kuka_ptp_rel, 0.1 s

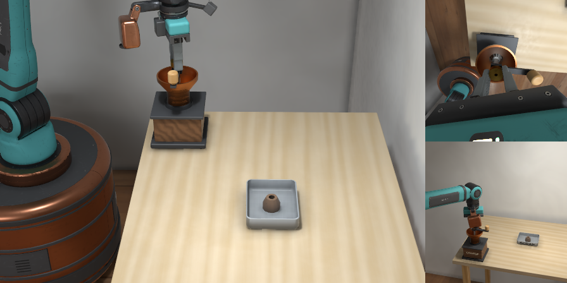R joints 0 4 93 0 83 128, 700 0 205, 0 0 -100, 78 -62 0, 27. Camera 1664 -1142 939, -51 67 -54, 81 59 -2

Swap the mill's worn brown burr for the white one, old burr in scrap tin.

GRIP(43.0)
